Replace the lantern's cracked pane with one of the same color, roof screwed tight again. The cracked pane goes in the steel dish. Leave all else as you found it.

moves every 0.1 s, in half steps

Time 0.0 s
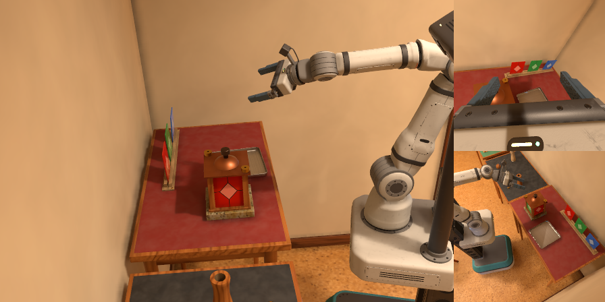C531 R511651589419539544531464588110e651630560

hold
B500500498
B500500492
B500500482
B500500469
R500500502 B500500457
B500500445
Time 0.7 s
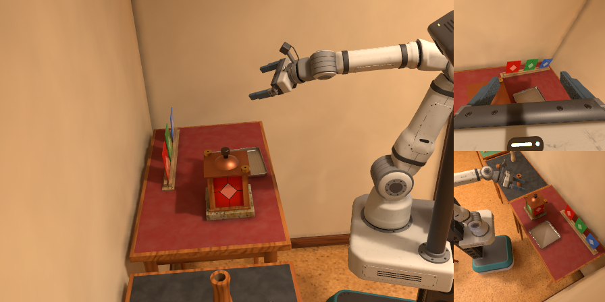C531 R513651594421539548535464586110e651630559

B500501434
B499501425
R500500502 B499501415
B499502408
B500502399
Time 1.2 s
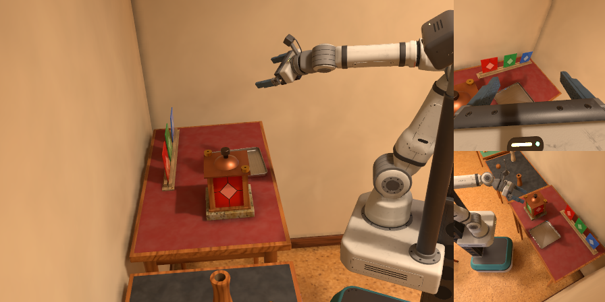C531 R522651616432539562551464578110e652630555

B500503391
R501500502 B499504386
R503498497500502500500 B500503385
B501503383
R499502506 B500506381
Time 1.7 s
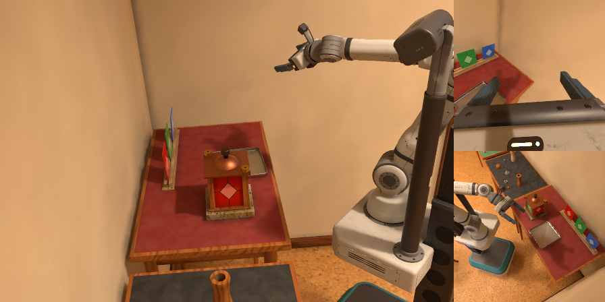C531 R545651647453539579572464560110e650630550

R500498493 B499506383
B502503388
B500507391
B498508397
B501503406
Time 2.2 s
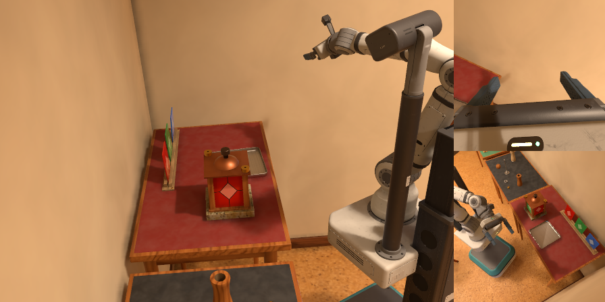C531 R576650666481538590587463534110e647630543

R506506515 B500506410
R494498491 B500508420
B503505429
B502507434
B502508441
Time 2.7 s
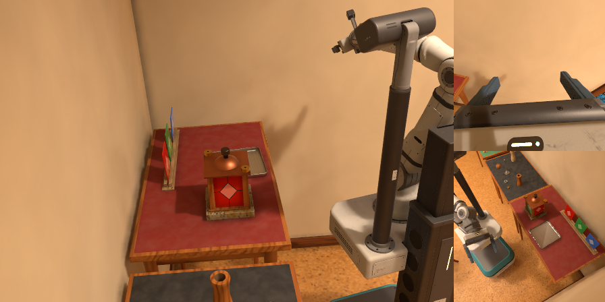C531 R604651677501539592592464514110e644630539

B504506450
R503504508 B503508459
R494500498500498500500 B502509470
B503508481
B509508488
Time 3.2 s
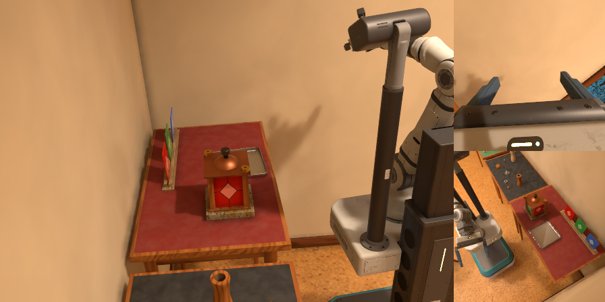C531 R614651678509539592593464506110e642630538

B520508492
R496502505 B532508492
B542506487
B548505485
B549505484
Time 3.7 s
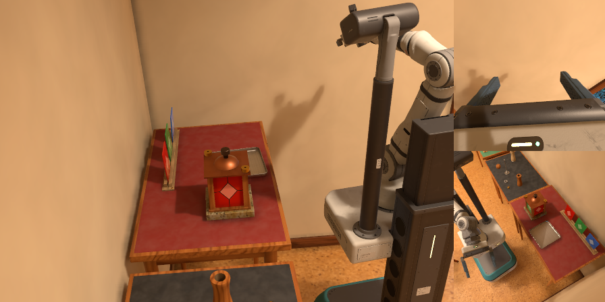C531 R609651695508539592593464507110e639630555

B547504485
B541504485
B532503485
B520503485
B509503486
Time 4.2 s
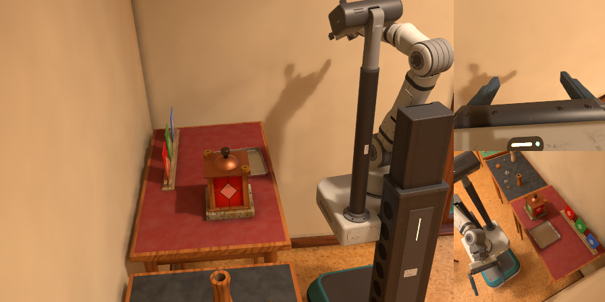C531 R606651714508539592593464507110e636630574

B503503493
B503503506
B505503520
B507503535
R498500499 B509503549
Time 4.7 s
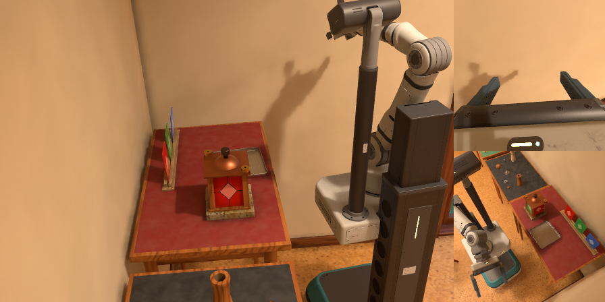C531 R603651715506539592593464509110e636630576

B511503561
R496500500 B513503569
B515502578
B517502586
B517502593
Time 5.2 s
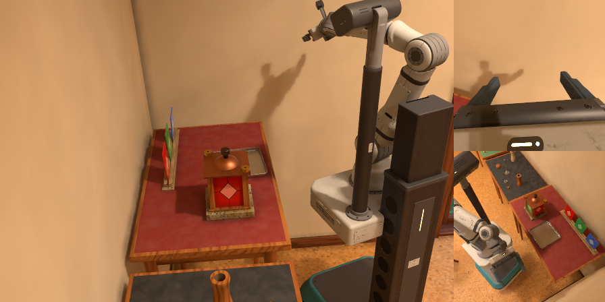C531 R576651715487539591589464528110e637630586

B517501598
B517502605
B518502609
R494502500 B517500611
B518502614
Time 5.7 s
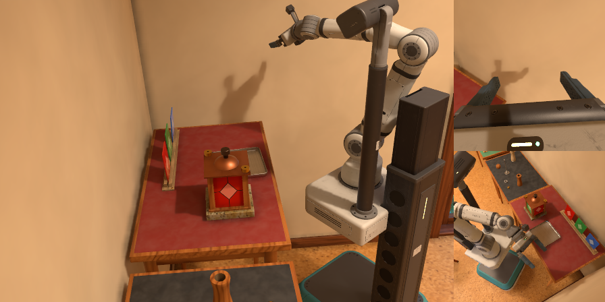C531 R541651705462539584578464552110e636630598

R496502498500498500500 B519503610
R491504502 B515498603
B515500604
B517503599
B514498588
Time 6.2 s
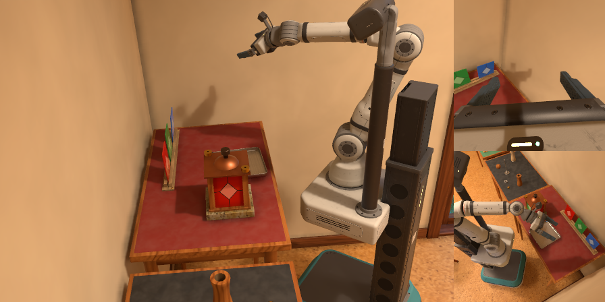C531 R506652683439539569558463573110e630630609

B513498588
B514500581
R486506496 B509497571
B507497565
B507499554
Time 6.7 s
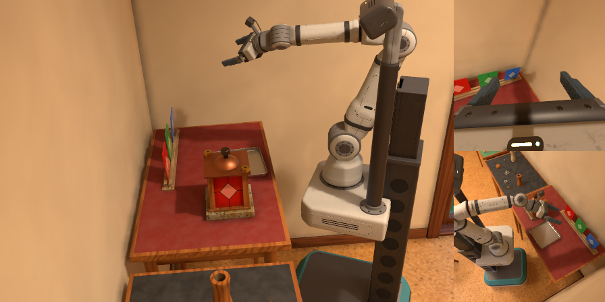C531 R492650665426539555543464583110e626630616

B505498544
R505498505 B503497533
R505498503
hold
R503500504500502500500
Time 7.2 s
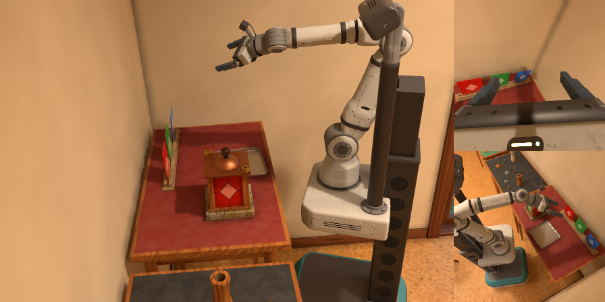C531 R486651657422539549536464586110e624630618

hold
hold
hold
hold
hold
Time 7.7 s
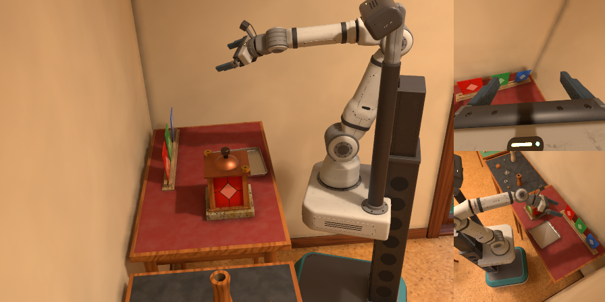C531 R486651656422539550537464586110e624630618

hold
hold
R500500498496502501460 B500500500
R495506493479508509460
R489514483458518518460
R484524474435530526460
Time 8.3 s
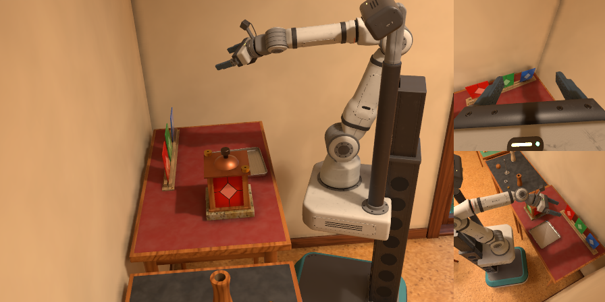C531 R486652654423541549544480587090e623630619

R480530465418540531460
R482532458410546534461
R483534456408550532500
R485534454409554530500
R486534449411558528500
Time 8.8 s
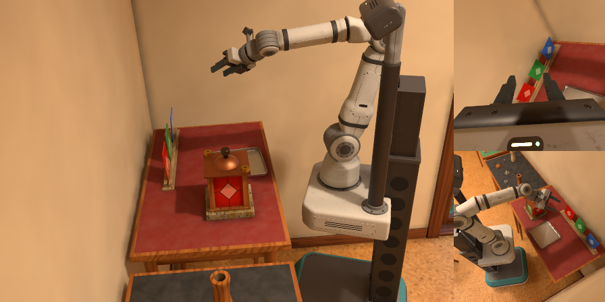C531 R481661644429556542570555546045e615627623

R488536447411560526500
R490536445413564525500
R494536444414568521500
R495536440418570519500
R499534438420574516500
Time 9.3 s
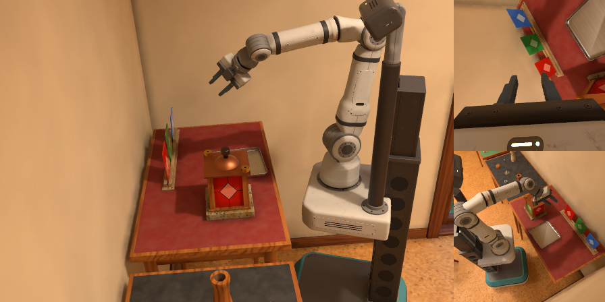C531 R479670629438571532554569452042e607625625

R503536437421576514500
R506536434425580509500
R508534432428582507500
R510534430432586504500
R513532429434588502500
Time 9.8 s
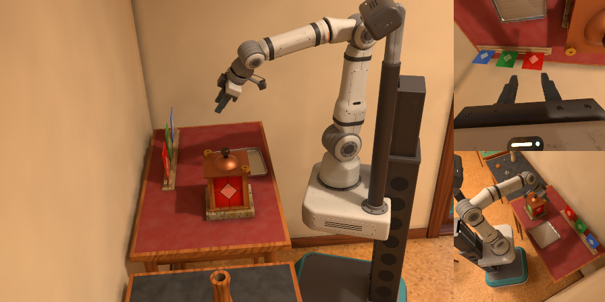C531 R481680611451585522490519402042e598624625

R517530429437592499500
R521530428441594495500
R525530425446596492500
R529528425452598489500
R533526424458600488500
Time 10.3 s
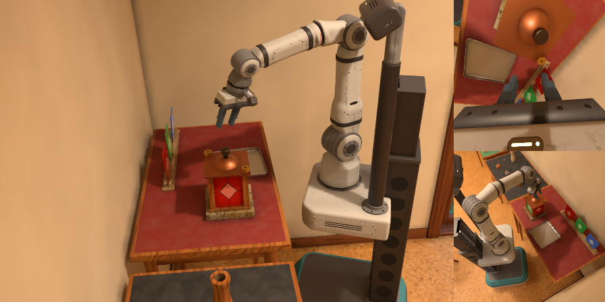C531 R487687592470595511418480447042e589624622

R535524426461600486500
R537522426467600483500
R540520427473600480500
R542520431479598481500
R539516439485588482500
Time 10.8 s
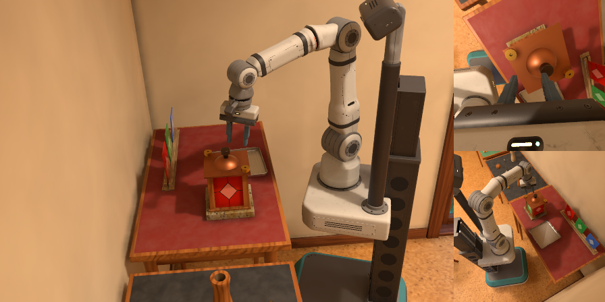C531 R497693572491600503408491537042e581624618

R532510457492566485500
R520506473494542489500
R510502488497520494500
hold
hold
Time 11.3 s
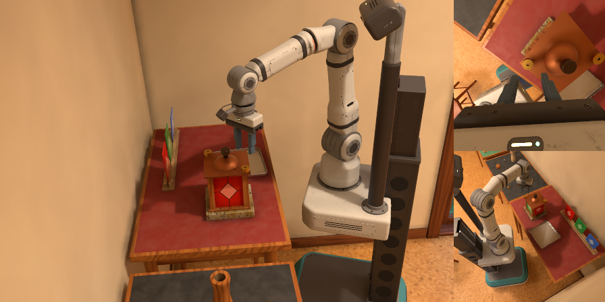C531 R502695566500600500426500567042e579624616

hold
R499520496
R497540492
R497550492
R497548494
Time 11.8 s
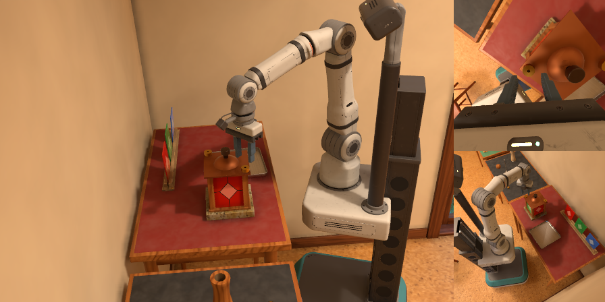C531 R501703565500600500426500567042e577624615

R500544498
R500538498
R500530500
R500522500
R500518500
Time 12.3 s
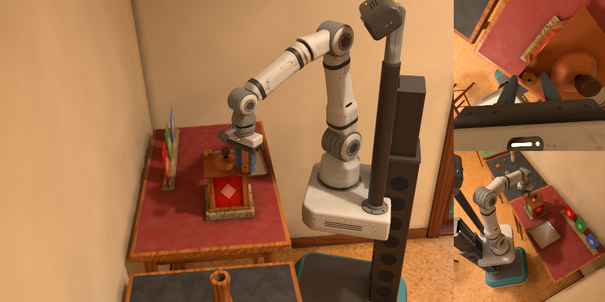C531 R501711564500600500426500567042e575625613

R500512500
R500506500
hold
hold
R500500500500500500474
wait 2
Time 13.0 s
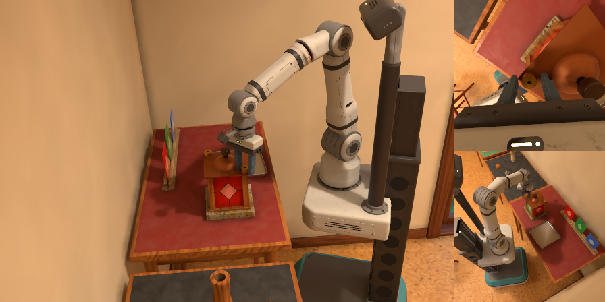C531 R501713564500600500426500567037e575625613

hold
hold
hold
hold
hold
R500500500500452500500
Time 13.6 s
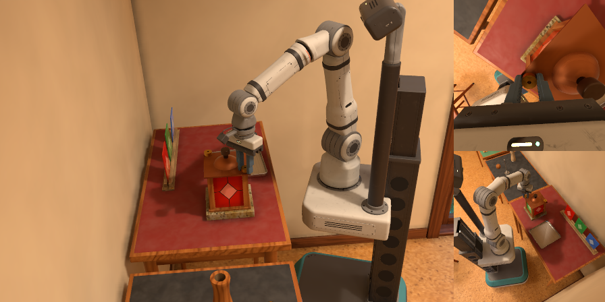C531 R501713564500600500424500564025e575625613

R500500500500402500500
R500500500500380500500
R502500500502380500500
R502500500502378500500
R502500500502378500500
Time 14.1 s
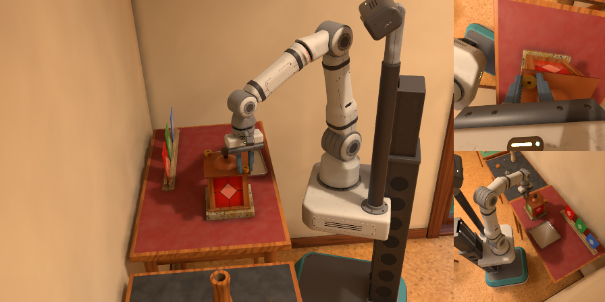C531 R501713564500600500407500463025e575625613

R502500500500378500500
R502500500500378500500
R502500500502378502500
R502500500502378502500
R502500502500378500500
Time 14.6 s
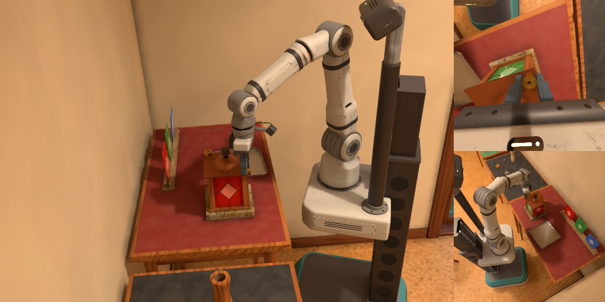C531 R501713564500600500492500400025e575625613

R502500502502380500500
R502500502502380500500
R502500502502378500500
R502500502502378500500
R502500502502378502500
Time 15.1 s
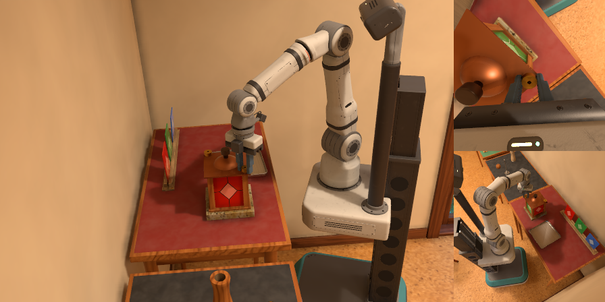C531 R501712564501600499586499448025e574625613

R502500502502378502500
R502500502502378502500
R502500502502378502500
R502498502502378502500
R500498502502380502500
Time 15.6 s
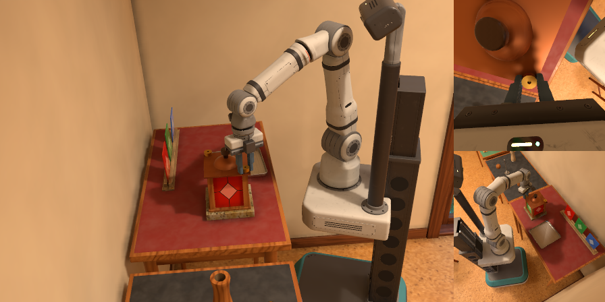C531 R501712564501600500584500554025e574625613

R500498502500380502500
R500498502500378502500
R500498502500378502500
R500498502500378502500
R500498502500386502500
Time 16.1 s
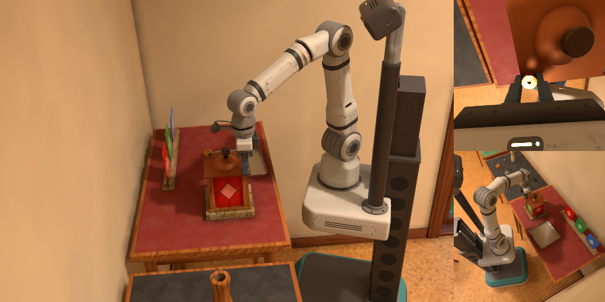C531 R501712564501600500490500600025e574625613

R500498502500428502500
R500498500500472502500
hold
hold
R500498500500500500510
hold
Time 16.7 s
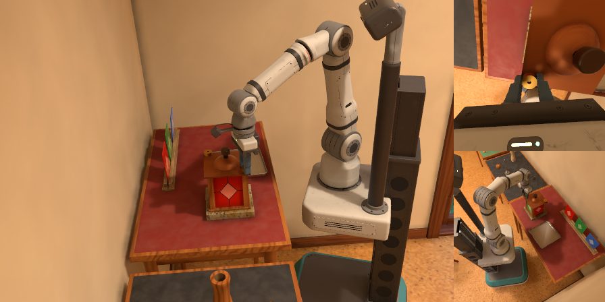C531 R501712564500600500469500595025e575625613

hold
hold
R500500500500508500500
R500500500500550500500
R500500502500594500500
